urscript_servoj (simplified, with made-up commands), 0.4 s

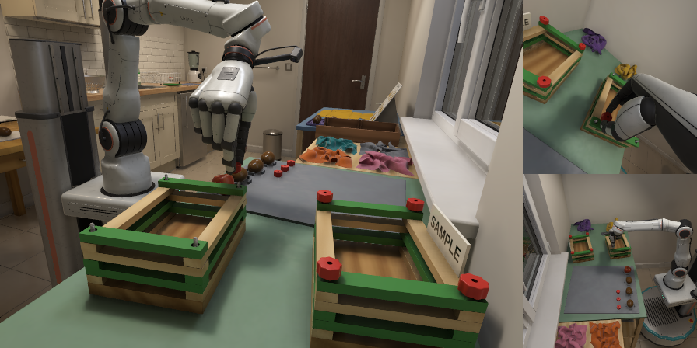R joints 23 6 95 -60 83 57, 520 -316 162, 0 2 -100, -6 -100 -2, 9, tips 22 46 176, 22 89 178, 9 64 89, -15 61 79, -31 59 73. Torso joints 347. Base. Camera 689 -908 347, -18 93 -32, 98 20 4
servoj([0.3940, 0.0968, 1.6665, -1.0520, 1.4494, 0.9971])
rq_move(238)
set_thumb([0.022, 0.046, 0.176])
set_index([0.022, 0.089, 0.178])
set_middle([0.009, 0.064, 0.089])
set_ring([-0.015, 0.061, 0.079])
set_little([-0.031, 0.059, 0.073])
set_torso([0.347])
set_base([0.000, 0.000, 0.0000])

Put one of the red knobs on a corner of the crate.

servoj([0.3884, 0.0926, 1.6839, -1.0659, 1.4318, 1.0269])
rq_move(255)
set_thumb([0.023, 0.058, 0.173])
set_index([0.023, 0.076, 0.175])
set_middle([0.009, 0.064, 0.088])
set_little([-0.030, 0.058, 0.073])
set_base([0.000, 0.000, -0.0002])
